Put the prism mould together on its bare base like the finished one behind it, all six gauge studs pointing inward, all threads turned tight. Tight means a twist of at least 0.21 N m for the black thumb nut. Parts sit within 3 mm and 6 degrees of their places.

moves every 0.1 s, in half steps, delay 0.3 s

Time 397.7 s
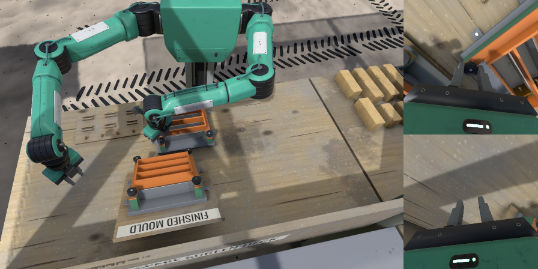C558 R391712336501600499556501583031e370653429 L462721381499600500569501572027e552654403

L501502502500604500500
L501502502498604499500e496506501
L501502502500602500500
L501502502500604500500e496504501
L501502502498602499500
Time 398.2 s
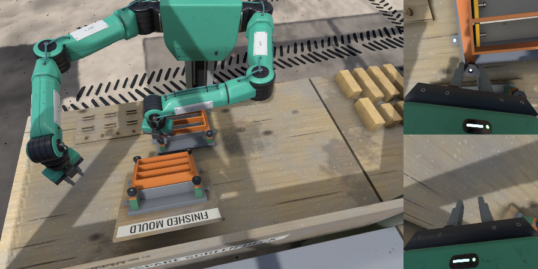C558 R391712336501600499556501583031e370651429 L462721381499600500598501482027e552656402

L501502502498602499500
L501502502500602500500
L501502502498604499500e494502500
L501502502498604499500
L501502502500604500500
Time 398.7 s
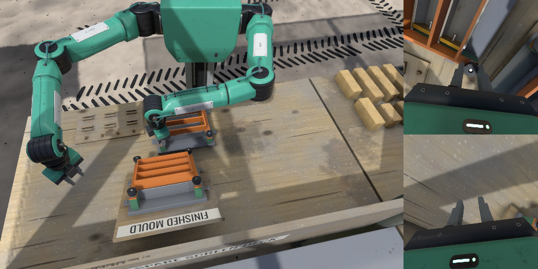C558 R391712336501600499556501583031e370653429 L462721381499600500541500409027e552657402

L501502502498602499500e500508500
L501502502498602499500
L501502502500602500500
Re505506495 L501502502500602500500e496504501
L501502502498602499500
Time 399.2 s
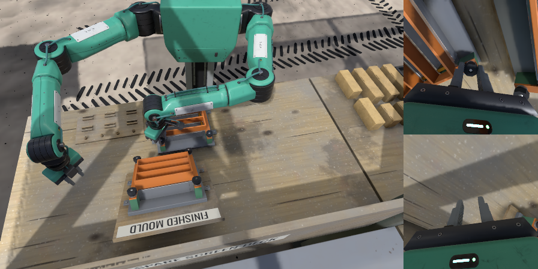C558 R391712336501600499556501583031e370652429 L462721381499600500447499415027e552658402

L501502502498602499500
L501502502500602500500e498506499
L501502502500600500500
L501502502498600499500
L501502502500602500500e498504499
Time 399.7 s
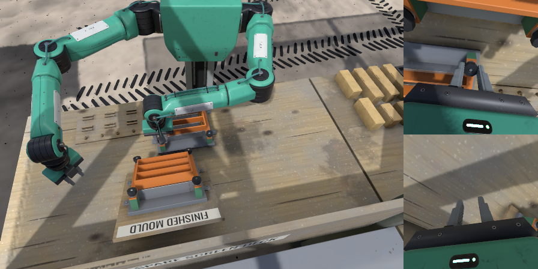C558 R391712336501600499556501583031e370652429 L462721381499600500400499497027e552659402

L501502502500604500500
L501502502498594499500
L501502502500558500500
hold
hold
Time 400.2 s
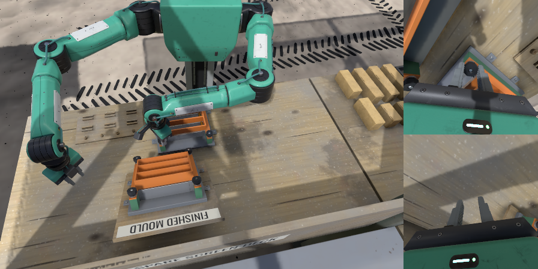C558 R391712337501600499556501583031e370652429 L462721381499600500441500581027e553659402

hold
L501502502500500500510
hold
hold
hold
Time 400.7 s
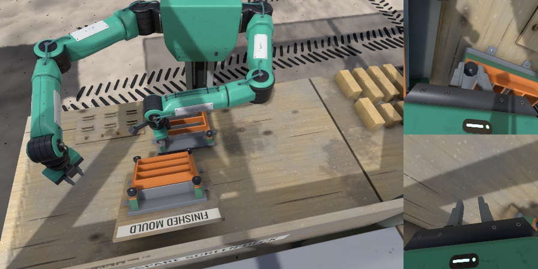C558 R391712337501600499556501583031e370652429 L462721381499600500464500593027e553660402

L503496503500476500500e498494499
L501496502500432500500
L502496501500404500500
L501498502499396502500e496500499
L501498502498394499500
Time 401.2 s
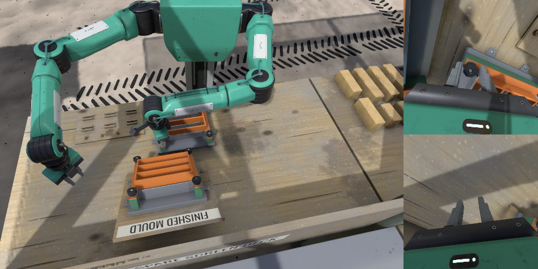C558 R391712336501600499556501583031e370652429 L462722381499600500450500587037e552659402

L503498503500394500500
Re506506493 L501498502499396502500e498500501
L502498501500396500500
L502498501500396500500e496500501
L503498503500394500500
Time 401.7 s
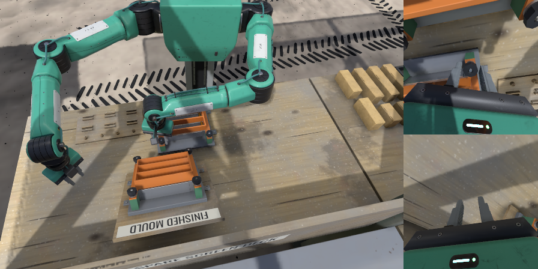C558 R391712337501600499556501583031e370651429 L462722381499600500400499505037e553659402

Re506504493 L503498503500396500500e496498501
L501498502500394500500
L501498502500394500500e498500501
L501498502499396502500
L502498501499396502500e498500499
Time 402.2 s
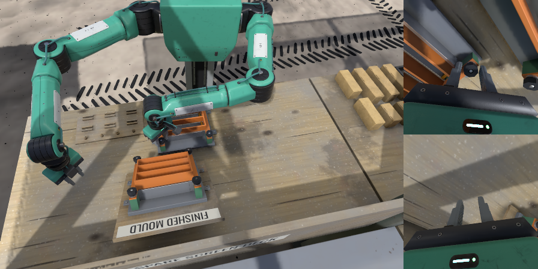C558 R391712337501600499556501583031e370652429 L462722381499600500442499418037e552658402

Re506502493 L504498501500394500500
Re506510493 L503498503500394500500e494496500
L501500502500394500500
L501494502499396502500e494492500
L503498503501394502500
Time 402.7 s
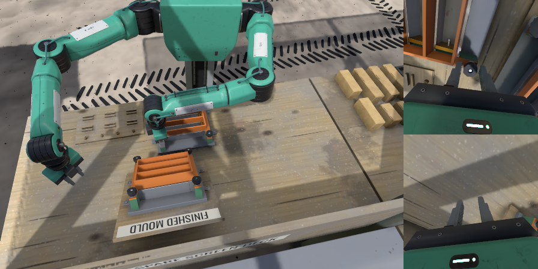C558 R391712337500600499556501583031e370651429 L462722381499600499539500408037e553658402

L502498501502396501500
L501498502500396500500e496500501
L501498504500406500500
L503498503500428500500
L503500503500452500500e498496501
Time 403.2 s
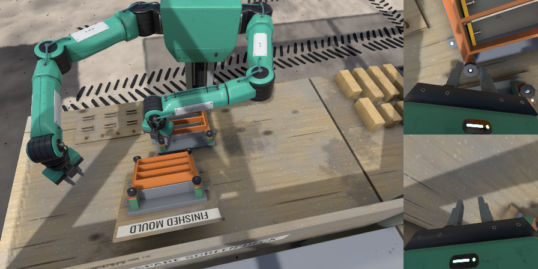C558 R391712336501600499556501583031e370653429 L462722380499600500599501484037e552657402

L502498501499472502500
L501498502499486502500
L501496502
hold
L502498501500500500463
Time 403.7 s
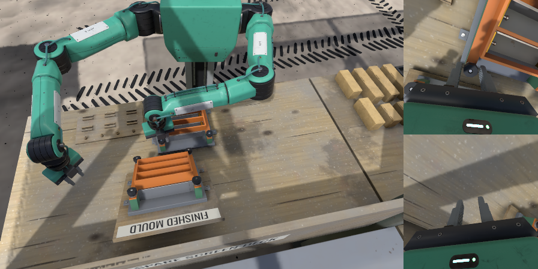C558 R391712336501600499556501583031e370652429 L462722381499600500594501535037e552655403

hold
hold
hold
L501498502500508500500
L501498502498544499500
L501498502498582499500
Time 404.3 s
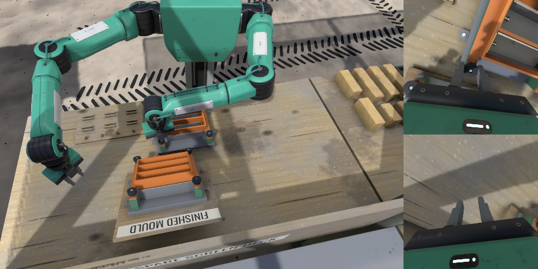C558 R391712336501600499556501583031e370652429 L462722381499600500593501537027e552655403

L501498502500600500500e494504500
L501498502500600500500
L501498502498602499500
L501498502498602499500
L501498502498600499500e494504500
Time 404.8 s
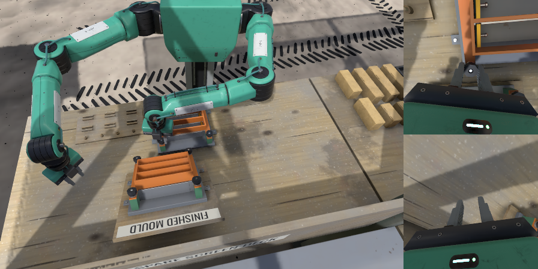C558 R391712336501600499556501583031e370652429 L462722381499600500599501485027e552656402

L501498502498602499500
L501498502498604499500e494504500
L502498501498602499500
L502498501498602499500e496500501
L502498501498602499500
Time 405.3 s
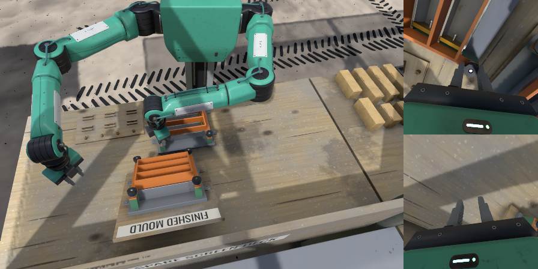C558 R391712336501600499556501583031e370652429 L462722381499600500542501409027e552658402

L502498501498602499500
L502498501498602499500e496502501
L502498501498602501500
L502498501498602501500
L501498502498602501500e498506499
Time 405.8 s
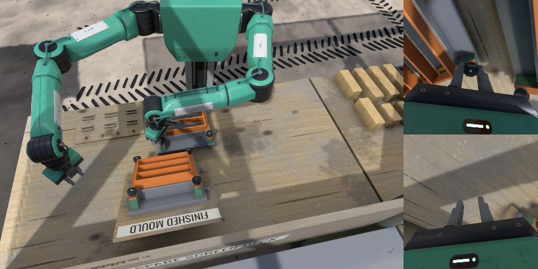C558 R391712337501600499556501583031e370652429 L462722381499600500448500414027e552659402

L501498502498602501500
L501498502498602501500e496502499
L501498502499602502500
L501498502499602502500
L501498502499602502500e496504499
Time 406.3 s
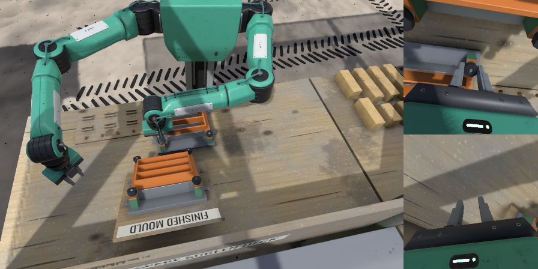C558 R391712336501600499556501583031e370652429 L462722381500600500400500495027e552659402

L501498502499602502500
L501498502500596500500
L501498502500560500500
hold
hold
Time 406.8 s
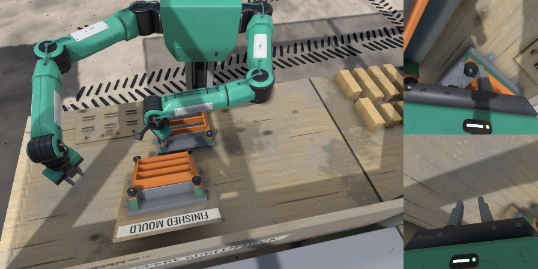C558 R391712336501600499556501583031e370652429 L462722381500600500440500580027e552659402

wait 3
L499498502
Le496496501
hold
hold
L499498504499502502510
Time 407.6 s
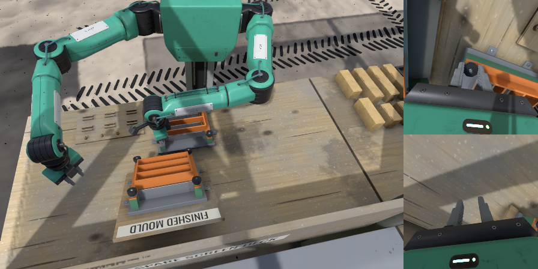C558 R391712336501600499556501583031e370652429 L462722381500600500463500593027e552660402

hold
L501498502500500500500
hold
L504498501500492500500
L504498501500454500500
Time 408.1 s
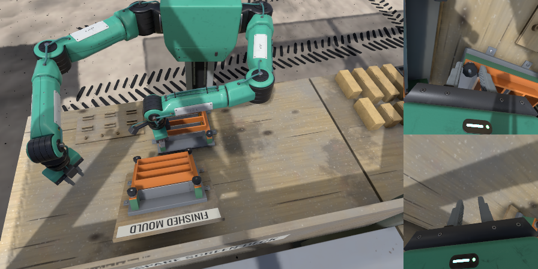C558 R391712336501600499556501583031e370652429 L462722381499600500464500593037e552659402

L501498502500416500500e496502499
L501498502500400500500
L501498502500394500500e496500499
L501498502499396502500
L502498501499396502500e498500499
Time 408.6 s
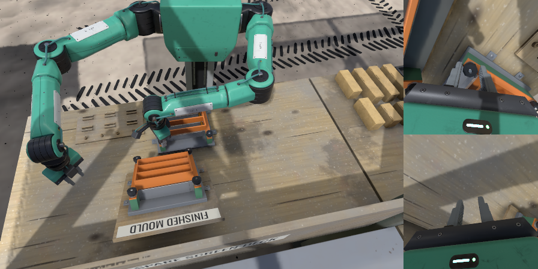C558 R391712336501600499556501583031e370652429 L462722381499600500435500576037e552659402

L504498501500396500500
Re506504493 L503498503500394500500e494498500
L501498502500394500500
L501498502500396500500
Re506504493 L501498502500396500500e496498501
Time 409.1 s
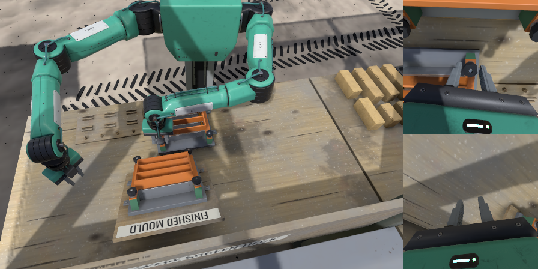C558 R391712336501600499556501583031e370652429 L462722381499600500401499486037e553659402

L501498502500396500500
L501498502500396500500
Re506502493 L503498503499396502500e498498501
L504498501499396502500
L504496501500394500500
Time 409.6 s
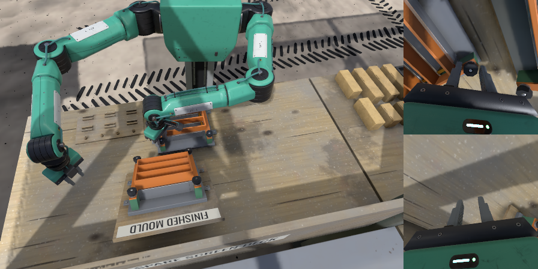C558 R391712336501600499556501583031e370652429 L462722381499600500460499408037e552658402

L501498502502394501500e496500501
L501498502500396500500
L501498502500396500500e498498501
L501498502499394502500
L502496501499396502500e496494501
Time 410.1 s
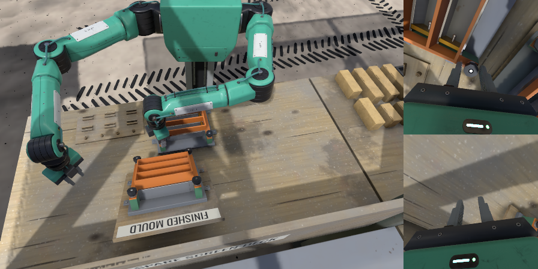C558 R391712336501600499556501583031e370652429 L462722381499600500557500418037e552657402

L503498503500398500500
L501498502500416500500
L501496502499440502500
L503498503500462500500
L504498501500480500500
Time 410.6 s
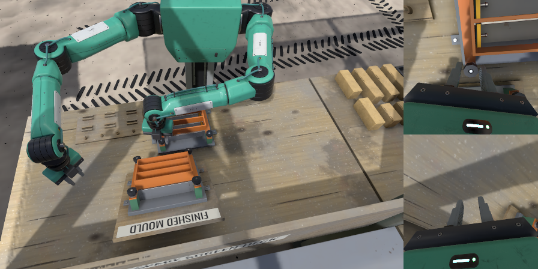C558 R391712336501600499556501583031e370653429 L462722381500600500600500504037e552656403

hold
L501498502
L501498502500500500463
hold
hold
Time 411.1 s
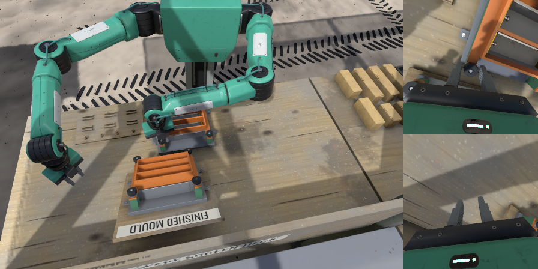C558 R391712336501600499556501583031e370653429 L462722381499600500593501536037e552656403

hold
L501498502500508500500
L501498502500544500500e494498500
L501498502500582500500
L501498502500598500500
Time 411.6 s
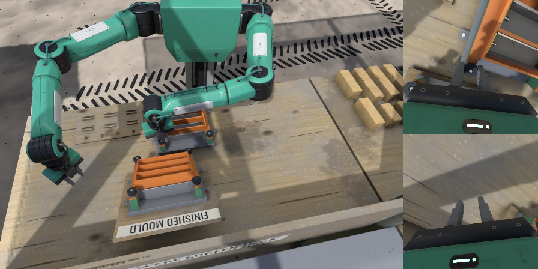C558 R391712336501600499556501583031e370653429 L462722381500600500593501536027e552656403

L501498502500600500500e494506500
L499498502500602500500
L499498502500602500500
L499498502500604500500e494504500
L499498502500602500500
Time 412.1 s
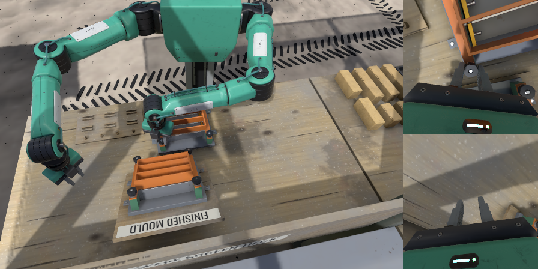C558 R391712336500600499556501583031e370652429 L462722381499600500594501465027e552656402

L499498502500602500500
L499498502500602500500e494506500
L499498502500602500500
L499498502498602499500
L499498504498602499500e496506501
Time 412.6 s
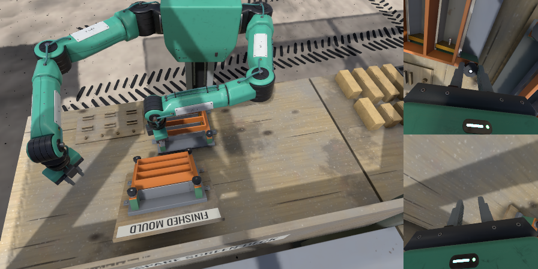C558 R391712336501600499556501583031e370652429 L462722381499600500524500403027e552658402

L499498504498602499500
L499498504498602499500e496504501
L499498504498604499500
L499498504498602499500e494504500
L499498504500602500500
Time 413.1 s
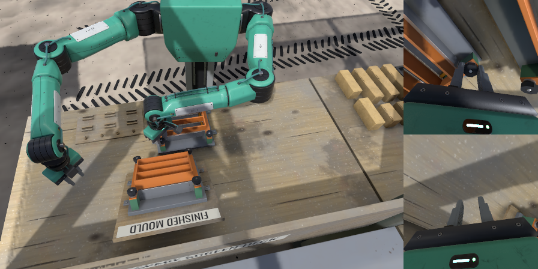C558 R391712336501600499556501583031e370652429 L462722381499600500432499426027e553659402

L499498504500602500500e494502500
L499498504500602500500
L501498504500602500500
L501498504500602500500e496502499
L501498504498602499500
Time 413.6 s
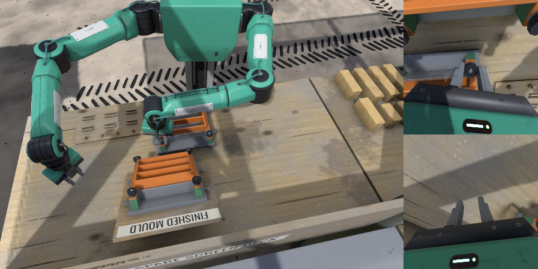C558 R391712336501600499556501583031e370652429 L462722381499600500401499516027e552659402

L501498504498596499500
L501498504500558500500
L501498504500520500500
hold
hold
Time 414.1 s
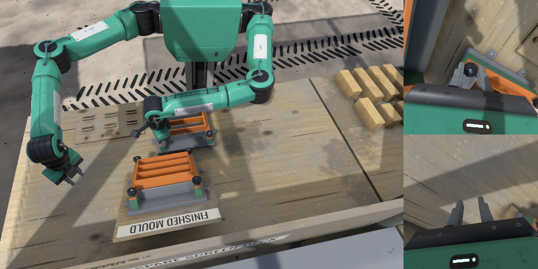C558 R391712336501600499556501583031e370652429 L462722381499600500456500590027e552660402

L501498504500500500510
hold
L501498502
hold
L502498501498476499500e498496499
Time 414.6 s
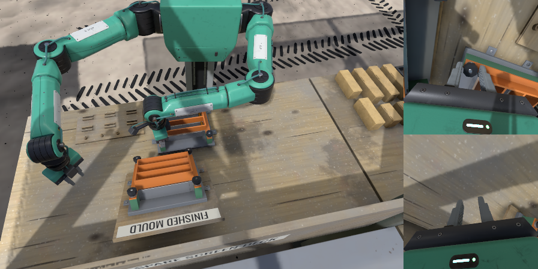C558 R391712336501600499556501583031e370652429 L462722381499600500465500594037e552660402

L501498502500432500500
L501498502500404500500e496500499
L504498501500396500500
L503498503499396502500e499500498
L501498502499396502500
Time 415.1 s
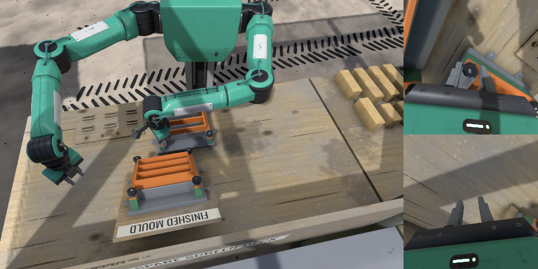C558 R391712336501600499556501583031e370652429 L462722381499600500435499576037e552660402

L502498501500394500500e494500498
L501498502500396500500
L501498502500396500500e496500499
L503498503500394500500
Re506504493 L502498501500394500500e496498501
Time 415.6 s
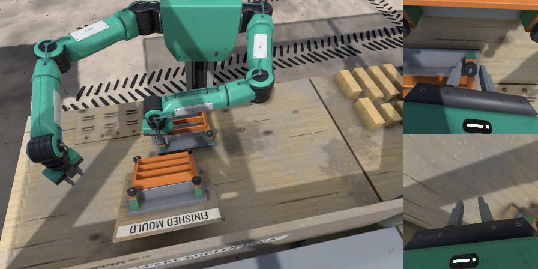C558 R391712336501600499556501583031e370652429 L462722381499600500401499486037e552659402

L501498502500396500500
L501498502500394500500
L503498503500396500500e498500501
L503498503499396502500
L501498502499396502500e496496501
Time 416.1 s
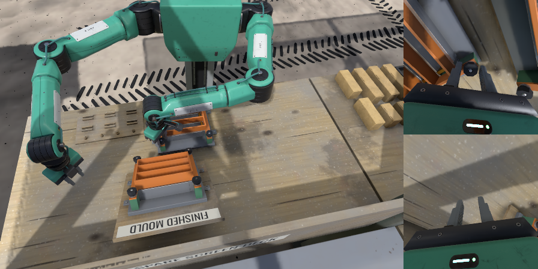C558 R391712336501600499556501583031e370652429 L462722381499600500451499413037e552658402

L502498501500396500500
L502496501500394500500
L501496502500394500500e498498501
L503498503500396500500
L501498502499396502500e496496501
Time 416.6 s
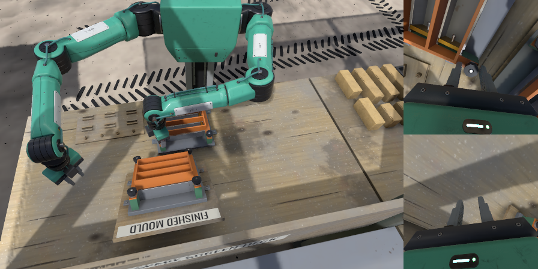C558 R391712336501600499556501583031e370653429 L462722381499600499556500417037e552658402

L501500502499394502500
L503498503500408500500
L504496501500428500500
L501498502499450502500
L501498502499472502500
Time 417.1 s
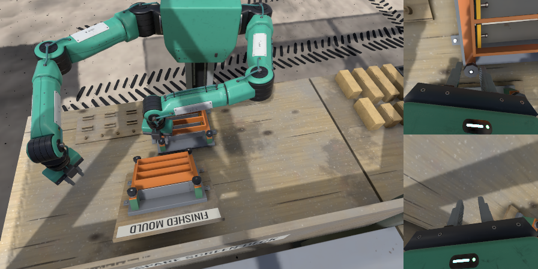C558 R391712337501600499556501583031e370653429 L462722381499600499600501494037e552656403

L501498502500488500500e496496501
L501498502500496500500
hold
hold
L502498501500500500463
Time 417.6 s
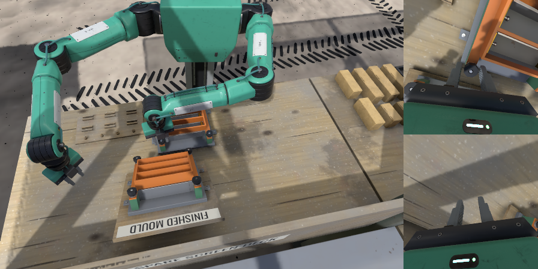C558 R391712336501600499556501583031e370652429 L462722381499600499594501535037e552656403

hold
hold
hold
L501498502499524502500
L501498502499564502500
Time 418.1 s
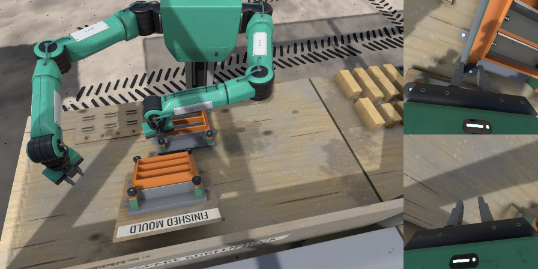C558 R391712336501600499556501583031e370652429 L462722381500600500593500536027e552656403

L501498502500590500500e496506501
Re506504493 L501498502500600500500
L499498502500600500500
L499498502500600500500
L499498502500600500500
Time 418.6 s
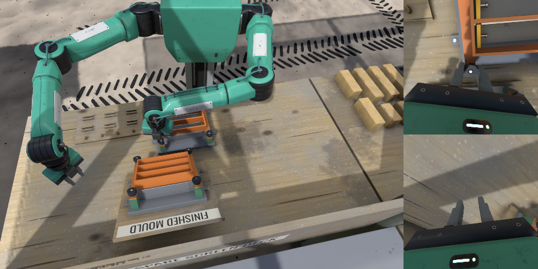C558 R391712337500600499556501583031e370653429 L462722381499600499599500486027e552656403

L499498502500600500500e494504500
L499498502500598500500
L499498502500600500500
L499498502500600500500
L499498502500598500500e496504501
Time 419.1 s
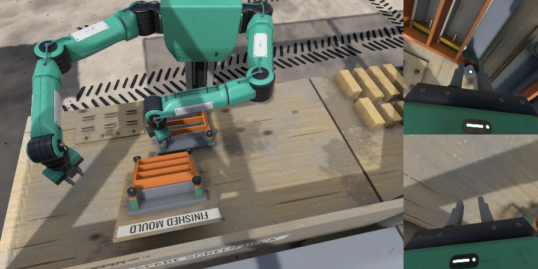C558 R391712336501600499556501583031e370652429 L462722381499600500544500410027e552657402

L499498502500598500500
L499498504498600499500
L499498504498602499500e494502500
L499498504498600499500
L499498504498598499500
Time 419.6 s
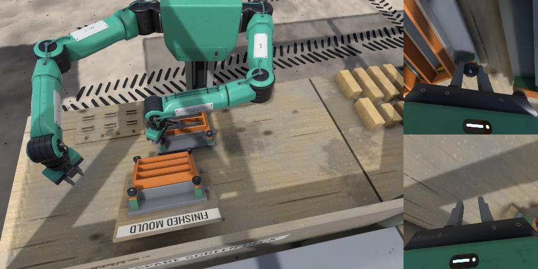C558 R391712336501600499556501583031e370652429 L462722381499600500453499412027e553659402

L499498504498598499500e494502500
L499498504500600500500
L499498504500600500500
L499498504500578500500e496502499
L501498504500536500500
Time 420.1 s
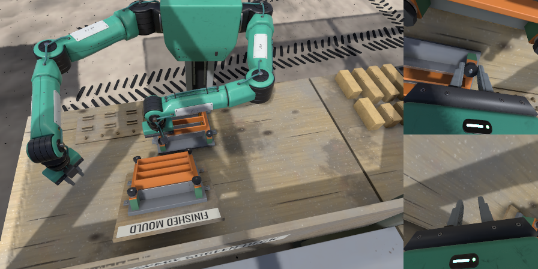C558 R391712336501600499556501583031e370652429 L462722381499600500401499488027e552659402

L501498504500512500500
hold
hold
L499498504500516500500
L499498504500528500500
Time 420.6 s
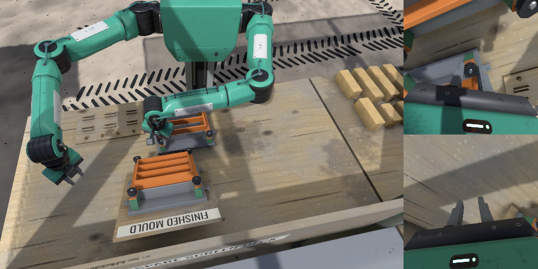C558 R391712336501600499556501583031e370652429 L462722381499600500405499531027e552659402

L499498504499522502500
hold
hold
L499498502500504500510
hold
